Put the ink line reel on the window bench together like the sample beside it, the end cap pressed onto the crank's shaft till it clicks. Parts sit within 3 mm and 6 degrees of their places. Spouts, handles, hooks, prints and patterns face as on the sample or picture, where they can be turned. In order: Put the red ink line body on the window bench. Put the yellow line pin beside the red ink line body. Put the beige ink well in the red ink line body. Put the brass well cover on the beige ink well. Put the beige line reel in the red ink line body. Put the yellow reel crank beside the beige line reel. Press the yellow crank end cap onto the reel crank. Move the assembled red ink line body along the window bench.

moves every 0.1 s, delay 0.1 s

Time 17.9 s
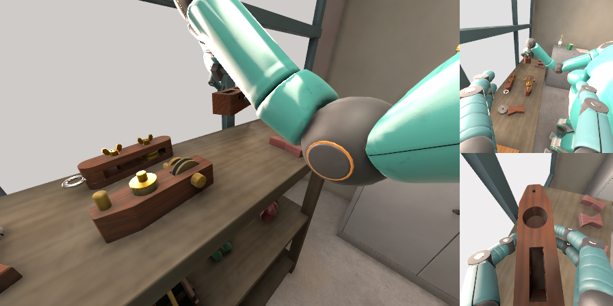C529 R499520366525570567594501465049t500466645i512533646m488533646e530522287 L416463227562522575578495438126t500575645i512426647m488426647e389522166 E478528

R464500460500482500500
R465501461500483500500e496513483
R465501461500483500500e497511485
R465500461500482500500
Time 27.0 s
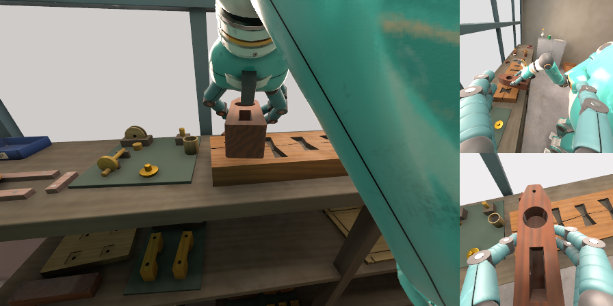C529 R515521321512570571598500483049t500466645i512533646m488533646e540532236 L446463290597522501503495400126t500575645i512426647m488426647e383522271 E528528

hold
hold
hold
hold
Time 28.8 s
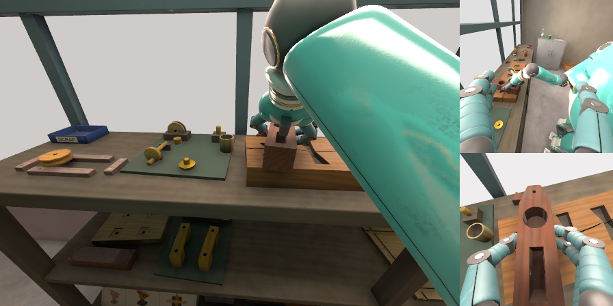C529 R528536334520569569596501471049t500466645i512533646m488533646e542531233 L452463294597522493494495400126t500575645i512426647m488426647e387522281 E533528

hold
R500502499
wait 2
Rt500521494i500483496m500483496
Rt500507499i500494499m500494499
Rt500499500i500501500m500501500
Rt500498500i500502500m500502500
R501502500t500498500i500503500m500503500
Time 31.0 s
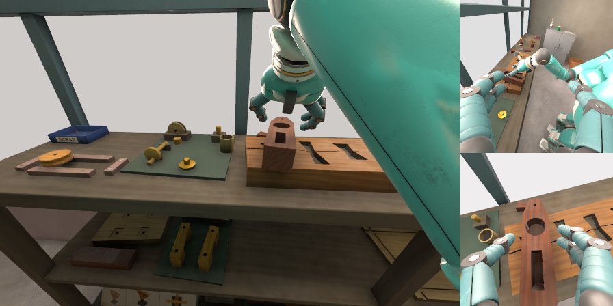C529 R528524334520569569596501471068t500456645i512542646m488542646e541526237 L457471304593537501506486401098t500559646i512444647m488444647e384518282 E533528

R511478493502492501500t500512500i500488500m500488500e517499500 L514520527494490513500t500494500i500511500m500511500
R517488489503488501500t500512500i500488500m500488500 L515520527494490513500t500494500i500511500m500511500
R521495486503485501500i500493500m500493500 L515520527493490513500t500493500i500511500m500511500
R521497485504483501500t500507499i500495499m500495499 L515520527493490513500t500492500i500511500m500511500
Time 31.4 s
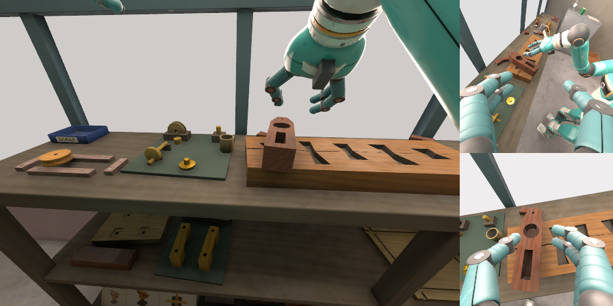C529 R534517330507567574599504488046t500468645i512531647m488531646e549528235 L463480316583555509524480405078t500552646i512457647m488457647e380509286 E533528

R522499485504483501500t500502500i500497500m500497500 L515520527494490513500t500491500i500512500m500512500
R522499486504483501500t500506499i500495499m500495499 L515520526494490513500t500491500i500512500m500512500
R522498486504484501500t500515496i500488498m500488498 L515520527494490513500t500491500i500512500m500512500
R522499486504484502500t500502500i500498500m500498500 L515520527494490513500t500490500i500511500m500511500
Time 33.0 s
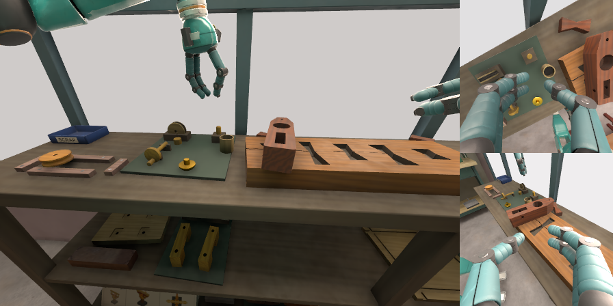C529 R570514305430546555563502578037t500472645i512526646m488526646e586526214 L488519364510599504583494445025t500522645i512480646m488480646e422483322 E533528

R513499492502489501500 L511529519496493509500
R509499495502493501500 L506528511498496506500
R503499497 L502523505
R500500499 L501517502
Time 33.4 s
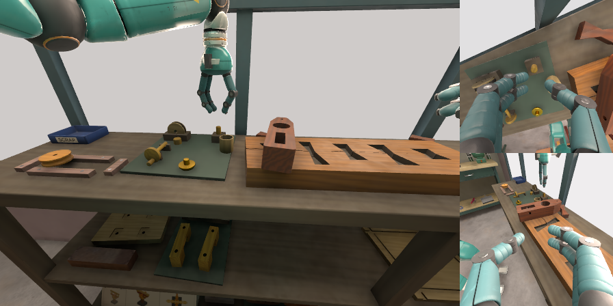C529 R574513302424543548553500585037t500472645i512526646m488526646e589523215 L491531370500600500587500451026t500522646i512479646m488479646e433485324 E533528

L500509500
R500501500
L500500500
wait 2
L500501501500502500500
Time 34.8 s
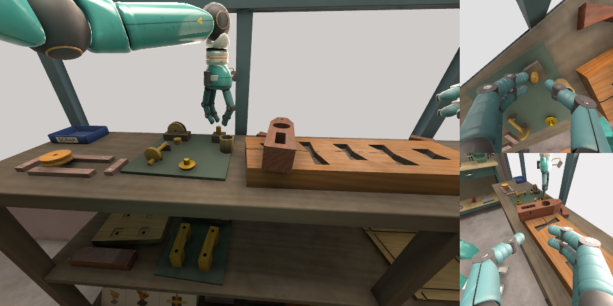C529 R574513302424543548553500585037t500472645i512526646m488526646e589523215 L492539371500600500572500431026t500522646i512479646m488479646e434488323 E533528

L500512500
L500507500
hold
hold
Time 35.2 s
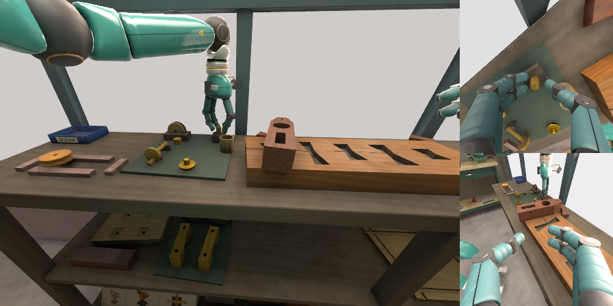C529 R574513302424543548553500585037t500472645i512526646m488526646e589523215 L492544371500600500572500430026t500522646i512479646m488479646e434490323 E533528

Lt500496500i500504500m500504500
Lt500495500i500505500m500505500
Lt500495500i500505500m500505500
Lt500495500i500505500m500505500
Lt500495500i500505500m500505500
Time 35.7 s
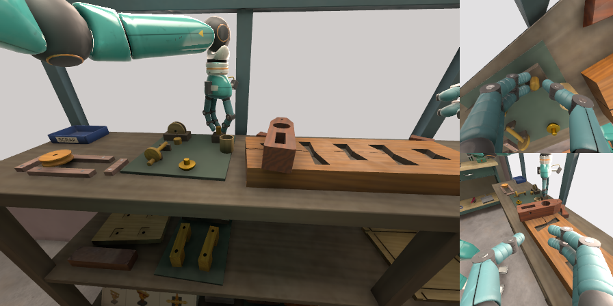C529 R574513302424543548553500585037t500472645i512526646m488526646e589523215 L492544371500600500572500430016t500517646i512484647m488484647e434490323 E533528

Lt500495500i500505500m500505500
Lt500495500i500505500m500505500
Lt500500499i500505500m500501500
Li500505500
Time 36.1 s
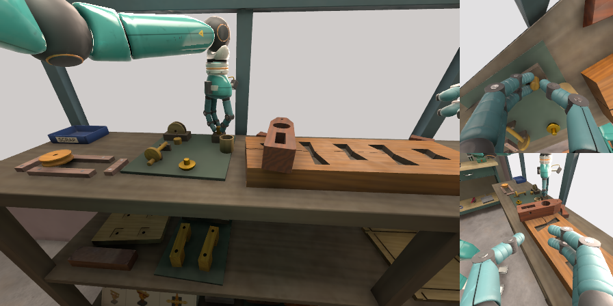C529 R574513302424543548553500585037t500472645i512526646m488526646e589523215 L492544371500600500572500430008t500513646i512489647m488487647e434490323 E533528

Lt500500499i500506499m500500499
Lt500497499i500501499m500503499
Lt500493498i500503498m500505498
Lt500492498i500504498m500506498
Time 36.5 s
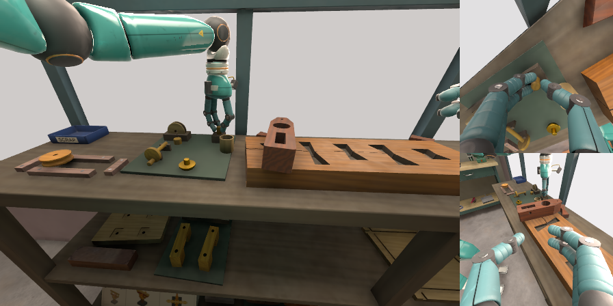C529 R574513302424543548553500585037t500472645i512526646m488526646e589523215 L492544371500600500572500430008t500514645i512492647m488488647e434490323 E533528

hold
Lt500494498i500505498
Lm500506498
hold
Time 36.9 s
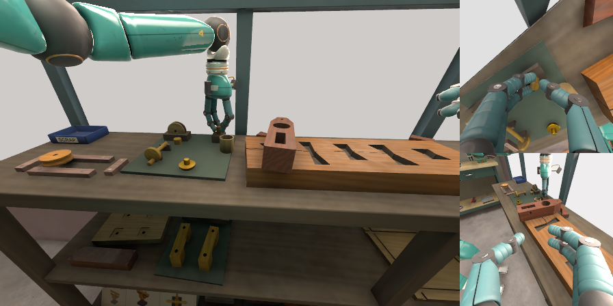C529 R574513302424543548553500585037t500472645i512526646m488526646e589523215 L492544371500600500572500430005t500512646i512492646m488488647e434490323 E533528

L500499500
L500492500
L500484500
L500476500
L500471500e501491503
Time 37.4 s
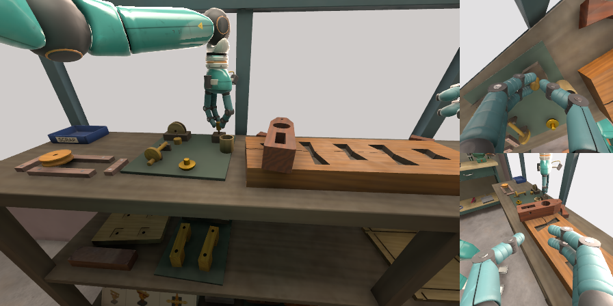C529 R574513302424543548553500585037t500472645i512526646m488526646e589523215 L492537371500600500572500430005t500512646i512492646m488488647e434487324 E533528

L500468500
L500469499
L503467499
L507471497e505478503
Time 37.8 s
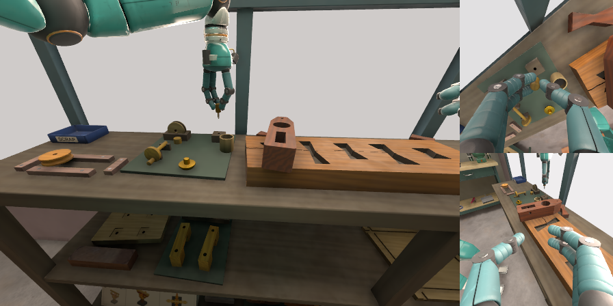C529 R574513302424543548553500585037t500472645i512526646m488526646e589523215 L492523371500600500572500431005t500512646i512492646m488488647e435481325 E533528

L517477494499499500500e510475503
L527484491500498500500e517482502
L537491486500497500500
L545494483500497500500
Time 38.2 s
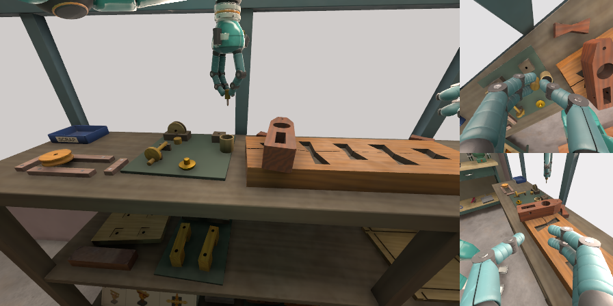C529 R574513302424543548553500585037t500472645i512526646m488526646e589523215 L503515366500600500574500433005t500512646i512492646m488488647e442474326 E533528

L549494482500497500500
L549495482500497500500
L547497483500497500500
L544501484500497500500
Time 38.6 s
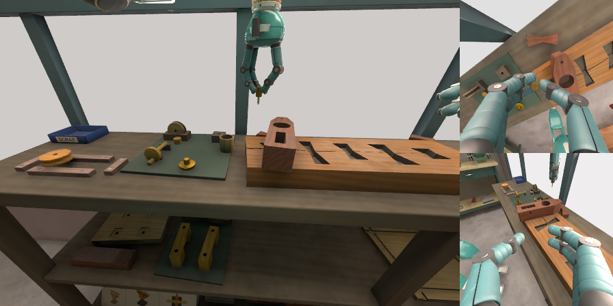C529 R574513302424543548553500585037t500472645i512526646m488526646e589523215 L524513359499600500577500436005t500512646i512492646m488488647e460472324 E533528

L534507487500497499500
L522513492
L510515497
L502514499
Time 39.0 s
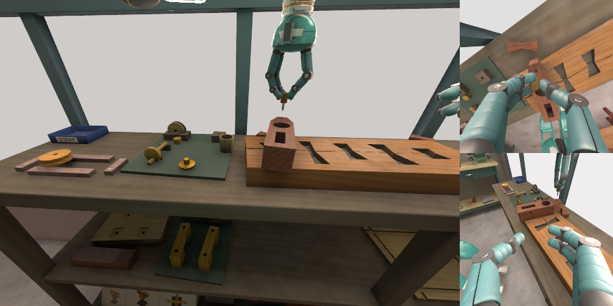C529 R574513302424543548553500585037t500472645i512526646m488526646e589523215 L535517355500600500578500438005t500512646i512492646m488488647e468472321 E533528

L500509500
hold
hold
hold
L500501500501500500500i500504499
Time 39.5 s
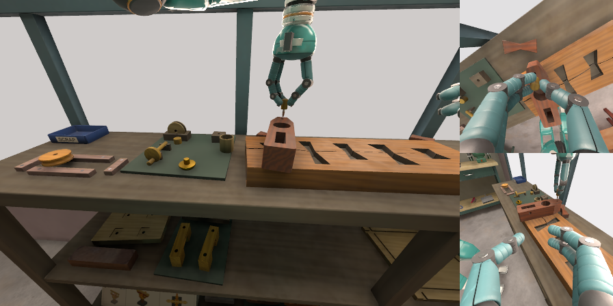C529 R574513302424543548553500585037t500472645i512526646m488526646e589523215 L535520355500600500578500438005t500512646i512492646m488488647e468474321 E533528

L500502501
L499503501501500500500
L500503501
L500503500
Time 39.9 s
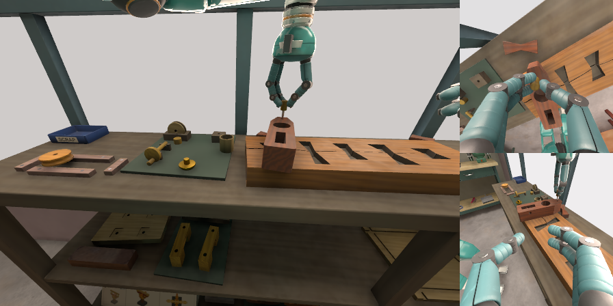C529 R574513302424543548553500585037t500472645i512526646m488526646e589523215 L535521355500600502578501438005t500512646i512492647m488488647e468474321 E533528

L500504500
L500506500
L500507500
L500507500
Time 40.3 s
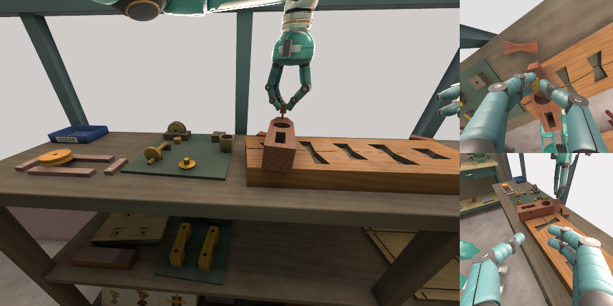C529 R574513302424543548553500585037t500472645i512526646m488526646e589523215 L535524355500600502578501438005t500512646i512492647m488488647e468476321 E533528

L500507500
L500506500
L500504500
L500502500
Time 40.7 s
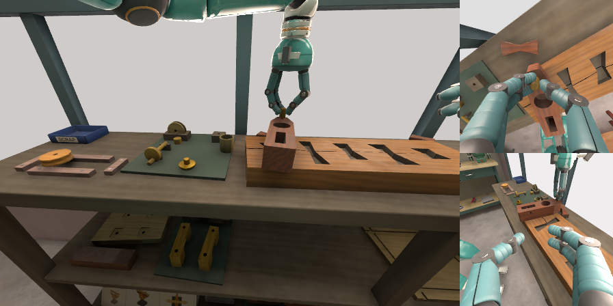C529 R574513302424543548553500585037t500472645i512526646m488526646e589523215 L535526355500600502578501438005t500512646i512492647m488488647e468477321 E533528

hold
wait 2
Lt500497499i500502499m500503499
Lt500499500i500501500m500501500
Lt500502500i500498500m500498500
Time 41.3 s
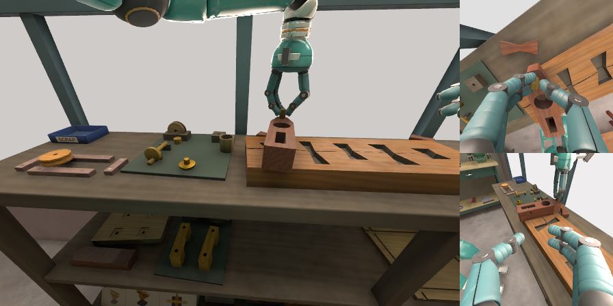C529 R574513302424543548553500585037t500472645i512526646m488526646e589523215 L535526355500600502578501438006t500513646i512492647m488488647e468477321 E533528

Lt500503500i500497500m500497500
Lt500504500i500496500m500496500
Lt500507500i500489500m500492500
Lt500505500i500488500m500492500
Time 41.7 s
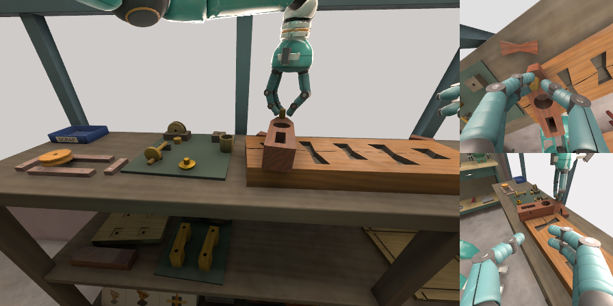C529 R574513302424543548553500585037t500472645i512526646m488526646e589523215 L535526355500600502578501438016t500518646i512487647m488483647e468477321 E533528

Li500493500m500497500
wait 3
Li500501500
hold
hold
L500493500
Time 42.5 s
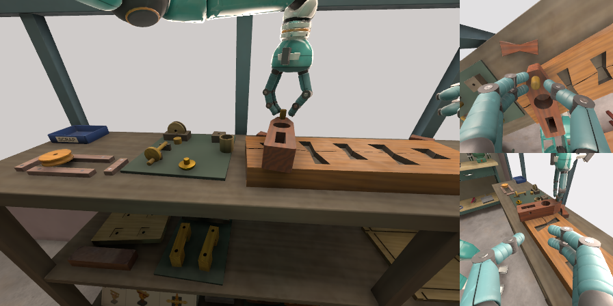C529 R574513302424543548553500585037t500472645i512526646m488526646e589523215 L535526355500600502578501438024t500521646i512480647m488480647e468477321 E533528

L498486499
L489483499500501500500
L479486499501503500500t500503500i500497500m500497500
L469492499501504499500t500512500i500488500m500489500
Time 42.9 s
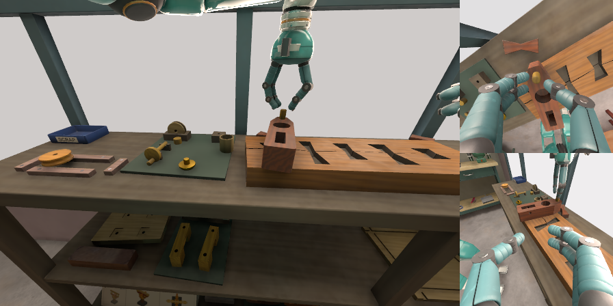C529 R574513302424543548553500585037t500472645i512526646m488526646e589523215 L531521355500600502578501437024t500521646i512480647m488480647e462475323 E533528

L462499499501505499500t500514500i500486500m500486500e457509508
L455504499501506499500e451511505
L452506498501507499500
L452508498501507499500
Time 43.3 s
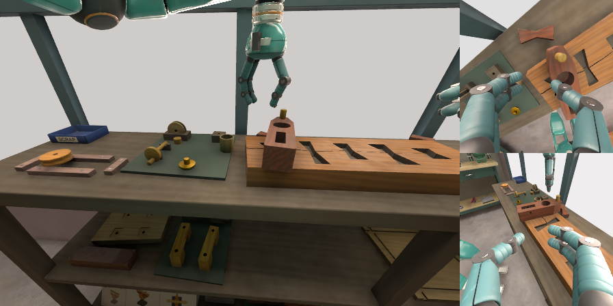C529 R574513302424543548553500585037t500472645i512526646m488526646e589523215 L514521354502600504572501431050t500534646i512467647m488467647e441479325 E533528

L456513498500506499500
L468517499500504499500
L481520499500503500500
L492519500
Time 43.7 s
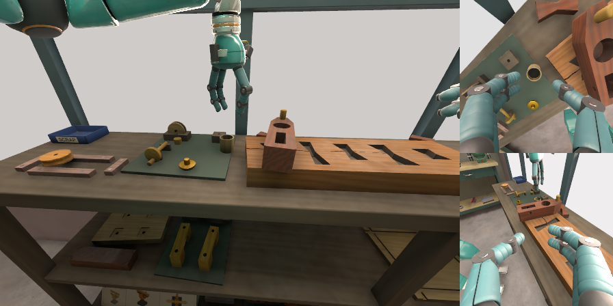C529 R574513302424543548553500585037t500472645i512526646m488526646e589523215 L498527354505600505567500425052t500535646i512466647m488466647e425482323 E533528

L498514501
L500508501
hold
hold
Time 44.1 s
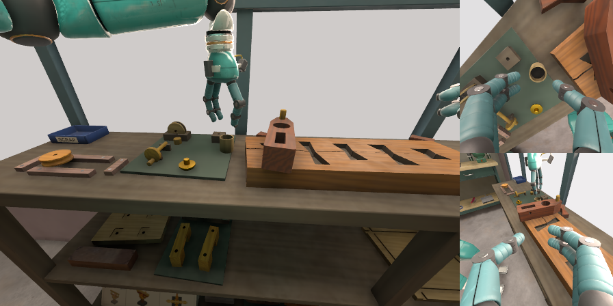C529 R574513302424543548553500585037t500472645i512526646m488526646e589523215 L496532354504600504566500425052t500535646i512466647m488466647e425483323 E533528

hold
L502505499
L502510497500500499500
L502515497
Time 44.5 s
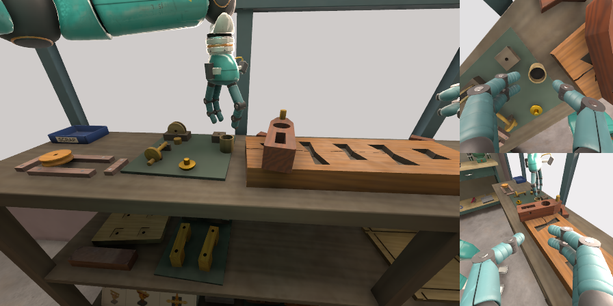C529 R574513302424543548553500585037t500472645i512526646m488526646e589523215 L497535353505600504566500425052t500535646i512466647m488466647e424484323 E533528

L502517499
L502517500
L501514500501500500500
L500511500
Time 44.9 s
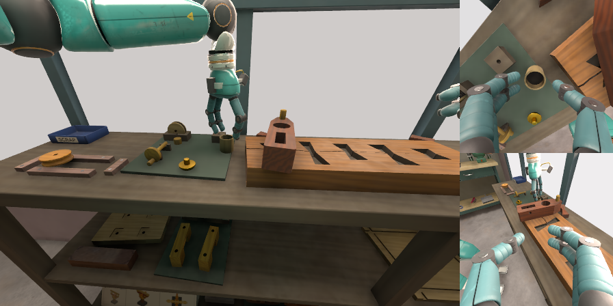C529 R574513302424543548553500585037t500472645i512526646m488526646e589523215 L497541353505600505566500425052t500535646i512466647m488466647e425487322 E533528

L500510500
hold
L500502500
Lt500495500i500505500m500505500
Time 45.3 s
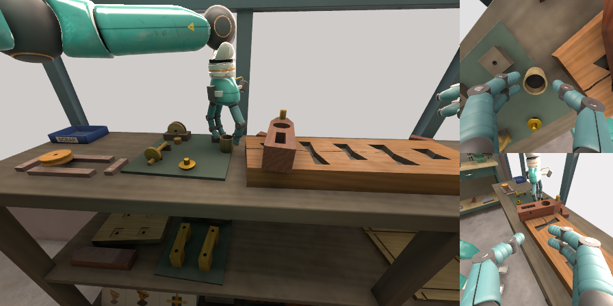C529 R574513302424543548553500585037t500472645i512526646m488526646e589523215 L498544353505600505566500425052t500535646i512466647m488466647e425489322 E533528

Lt500494500i500506500m500506500
Lt500494500
Lt500494500i500506500m500506500
Lt500494500i500506500m500506500
Lt500494500i500506500m500506500
